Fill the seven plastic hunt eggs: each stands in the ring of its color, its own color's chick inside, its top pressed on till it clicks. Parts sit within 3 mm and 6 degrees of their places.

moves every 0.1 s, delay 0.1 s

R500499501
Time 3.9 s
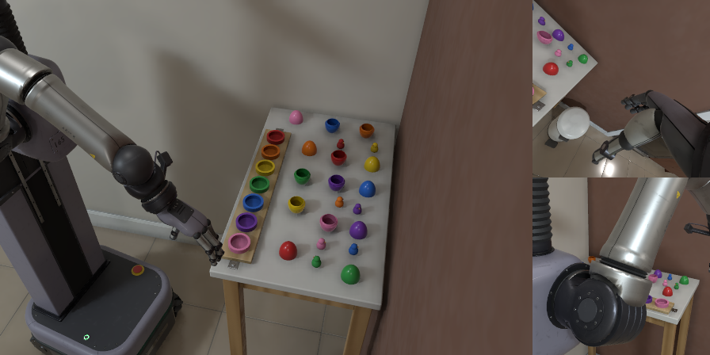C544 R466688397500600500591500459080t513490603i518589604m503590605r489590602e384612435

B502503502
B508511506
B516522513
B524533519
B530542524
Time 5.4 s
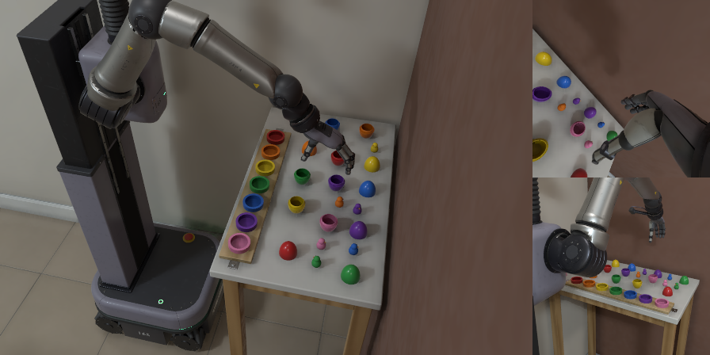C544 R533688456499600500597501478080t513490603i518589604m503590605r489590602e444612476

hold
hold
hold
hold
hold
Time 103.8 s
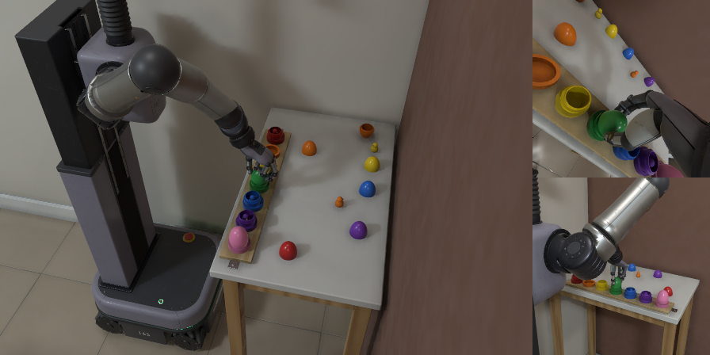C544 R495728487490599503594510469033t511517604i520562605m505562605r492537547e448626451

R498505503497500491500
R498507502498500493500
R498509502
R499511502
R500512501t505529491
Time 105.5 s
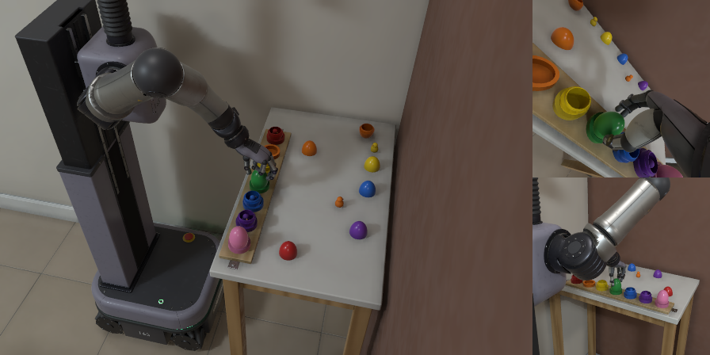C544 R495727487500600500595500469044t510511604i520568606m505568605r492536547e448627450

R552479500500498500500t502498500r500499505
R564488500t501501500i500499500m500499500r500499504
R570495500500498500500r500499503
R572498500500498500500r500499502
R572499500t500501500
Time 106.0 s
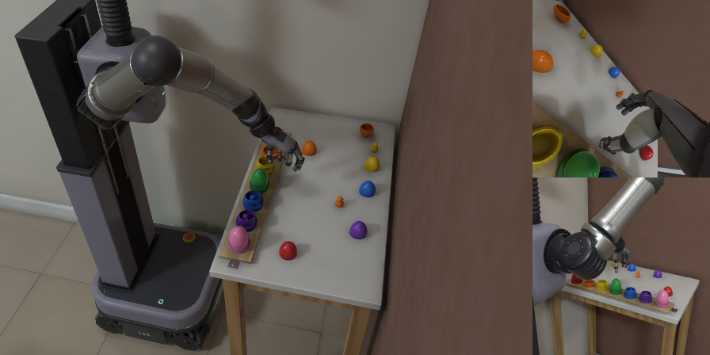C544 R514719487500600500595500470052t512506604i520571606m505571605r492534554e450625455

R572499499500498499500e532529515
R572499499500497499500
R572500499
R572503499500498499500
R570508500500498499500
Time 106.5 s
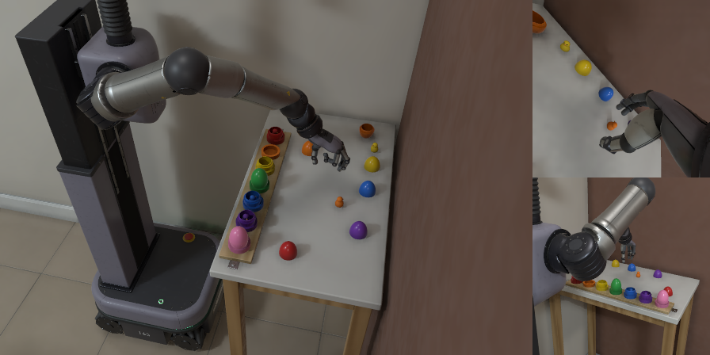C544 R542719486499600500596500473051t512507604i520571606m505571605r492534555e462636462

R562516500500498499500
R550523500500498499500
R533527499500498499500
R519526499500498499500
R509519500
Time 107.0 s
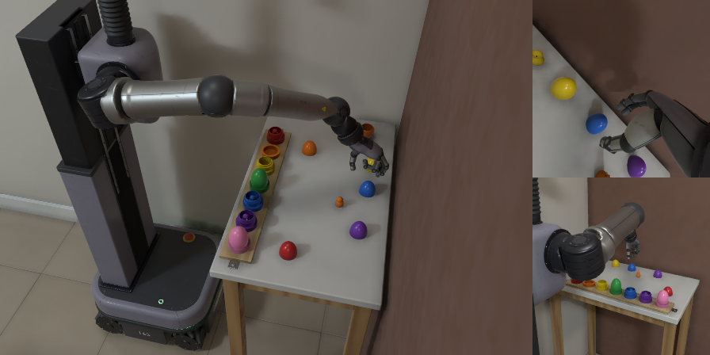C544 R565725486499600500597501476051t512507604i520571606m505571605r492534555e474657471

hold
hold
hold
hold
hold
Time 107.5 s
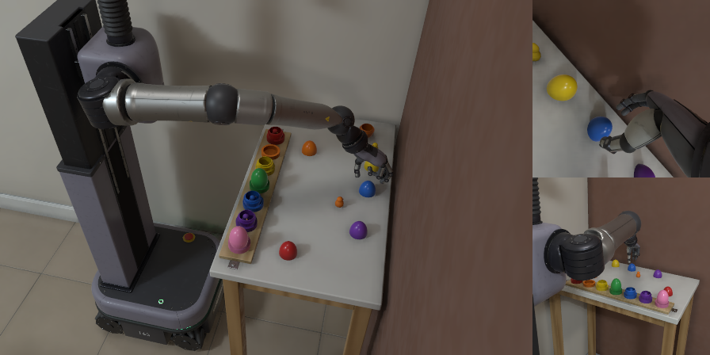C544 R568730486500600500597500477051t512507604i520571606m505571605r492534555e475663473

hold
hold
R498499501
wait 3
R499513500
R499526500t500502500i500498500m501498500
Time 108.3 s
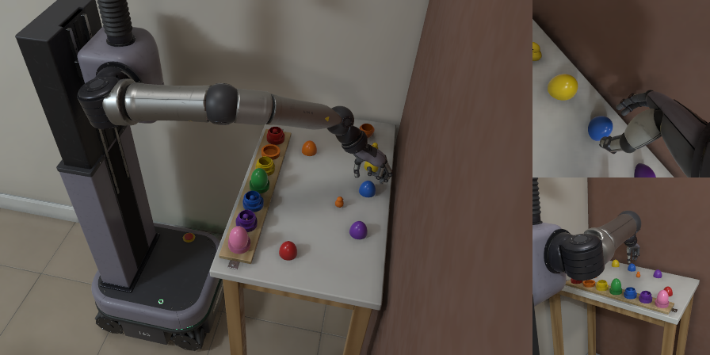C544 R568730486500600500597500477051t512507604i520571606m505571605r492534555e475662473

R498531500t500505500
R499526501t500503500i500498500m500497500
R499516501t500510500i500490500m500490500
R499509501t500511500i500488500m500488500
Rt500511500i500488500m500489500
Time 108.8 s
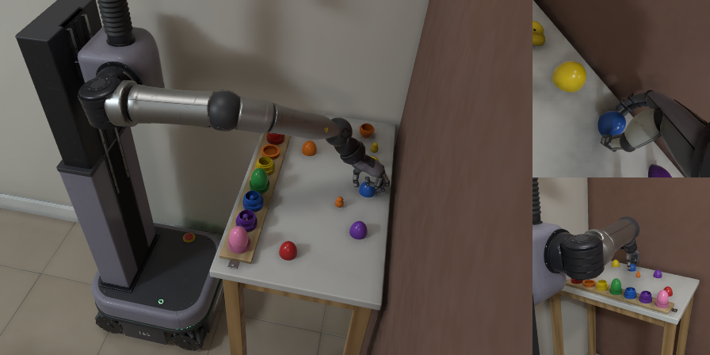C544 R567739486500600500597500477043t513512605i520567606m505567605r492534555e476668475

R499499500t500502499i499501499m500500499
R498488500t501508498i499500499m500499498r500500498e499494493
R495475499t501514497i499497499m500496498e497480488
R483462497500498501500i499495499r500500497e490460476
R468457495500495502500t501513498i499492499m499491498
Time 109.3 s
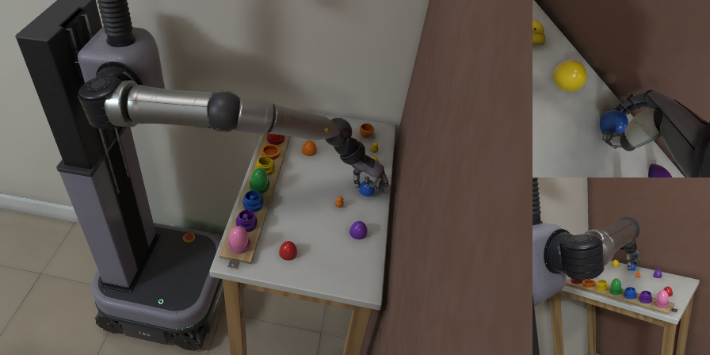C544 R567737485500600500597500477035t513516604i520564605m506564605r492534554e476667473

R451465491500493502500t501513498i499491499r500500498
R439477489501492503500r500500498
R431489488501492503500r500500498e465450461
R428496487501492504500e463459463
R427499487500492504500t501514497i500494498r500500498e462466465
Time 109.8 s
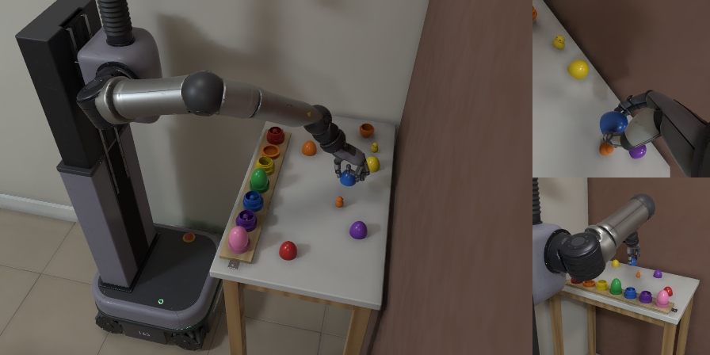C544 R550725482498600500599502485033t513516604i520561606m505562605r492534551e466645460

R428499488500492504500e461472466
R428499488500492504500
R428500488501492504500r500501499
R428500488501492504500
R429501488501492504500
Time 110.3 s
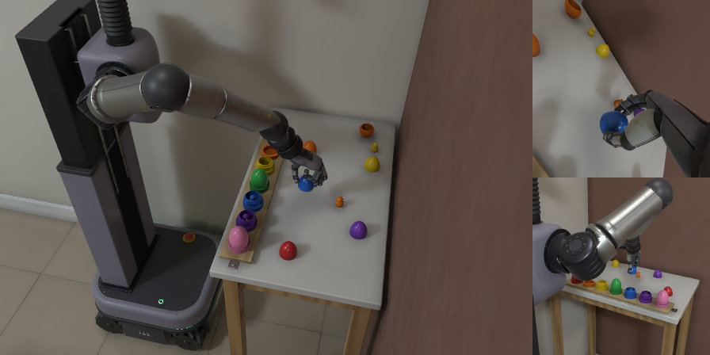C544 R523725477494600499600506496033t513516604i520561605m505562605r492534549e451634446

R434500489500492504500t500514497i499494499r500501499
R441500491500492504500
R453500493500492503500
R464500496500492503500
R478500498
